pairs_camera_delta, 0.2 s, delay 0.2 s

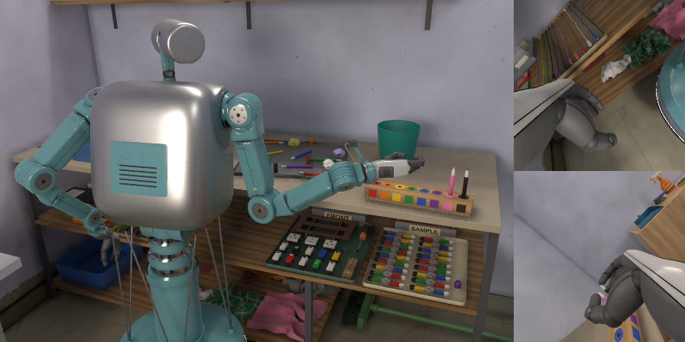R 448 -43 1392, 68 -35 64, 72 22 -65, 12, tips 17 28 106, 18 66 108, 6 44 74. L -553 336 1814, -4 99 14, -29 12 -95, 46, tips 15 -16 124, 21 -77 125, 4 -77 125. Base. Camera 1456, -4 -92 -38

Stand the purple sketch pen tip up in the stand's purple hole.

R: position x=+0 y=-1 z=+0 rotation rx=-0.1 ry=+0.1 rz=+0.0 thumb thumb_x=+0 thumb_y=+0 thumb_z=+0 index index_x=+0 index_y=+0 index_z=+0 middle middle_x=+0 middle_y=+0 middle_z=+0 | L: position x=+0 y=+0 z=+0 rotation rx=+0.0 ry=+0.0 rz=-0.1 grip=+1 thumb thumb_x=+0 thumb_y=+0 thumb_z=+0 index index_x=+0 index_y=+0 index_z=+0 middle middle_x=+0 middle_y=+0 middle_z=+0 | base forward=+15 left=+96 turn_left=-5.2
